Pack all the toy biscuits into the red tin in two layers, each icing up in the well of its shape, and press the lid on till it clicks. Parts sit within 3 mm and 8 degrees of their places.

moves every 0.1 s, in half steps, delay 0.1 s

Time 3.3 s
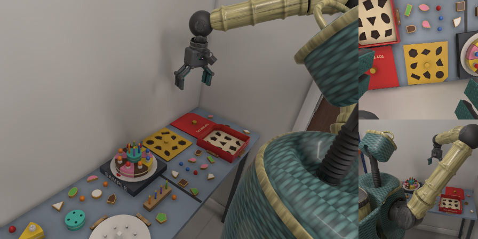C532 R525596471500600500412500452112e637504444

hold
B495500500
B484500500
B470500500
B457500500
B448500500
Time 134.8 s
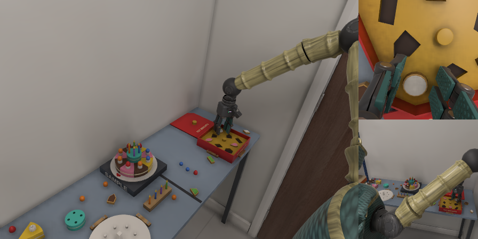C532 R572664501500600500405500467044e648529445

R495420478498508500500
R492422460498512500500
R483436439500516498500e500450454
R478454423500520498500
R469478404500522500500
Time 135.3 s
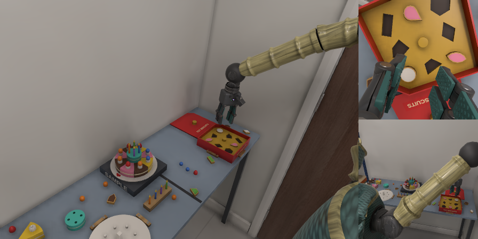C532 R570644493500600500403500476044e652518435

R463494394500522500500e462450452
R457500388498522500500e454456454
R453500390498522500500e444456453
R445500393498522500500e436460453
R441500395498522500500e432464453
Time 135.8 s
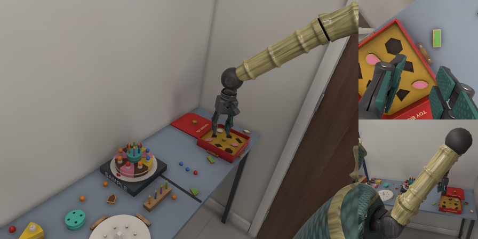C532 R560641465500600501400500496044e640505421

R437500399498520500500e430468455
R434498407500520502500e428472454
R430500410500522502500e424476454
R426500412498522502500
R422500416498520502500
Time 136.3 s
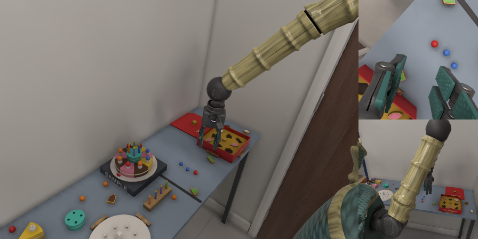C532 R543641438500600501401500517044e619495407

R420500422498520500500e422492454
R414500426498522500500e420498458
R409502431498522502500e422502458
R405500435498522502500e422506456
R403500437500522502500e420510456
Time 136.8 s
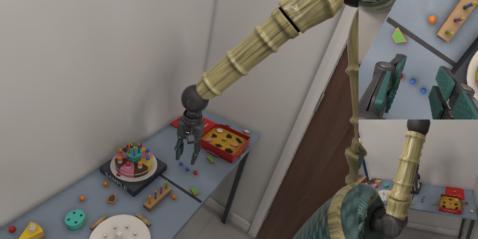C532 R521641417501600501407500536044e596493393

R399504441500520502500
R392510447498520502500
R388524450498522502500
R386536454500522502500e401542467
R386548458500520502500
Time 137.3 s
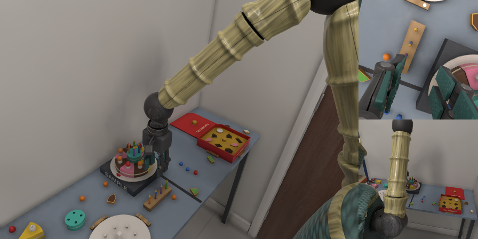C532 R493644402501600500416500554044e572498380

R390556465500520502500
R403562473500522502500
R421562480500520504503
R443556485500516504500
R460546492500512502500e458538498
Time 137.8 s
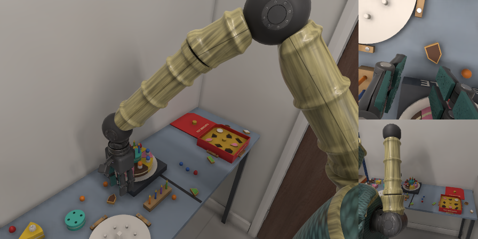C532 R467658393501600500428500570047e547513372

R480532497
R492520500500502502500
hold
R500502500
hold
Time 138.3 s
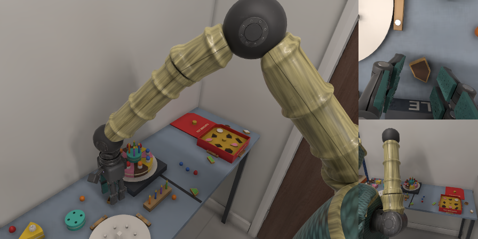C532 R462666392500600500432500574047e540520372

hold
R500508500
R500516500
R500520500
R500518500
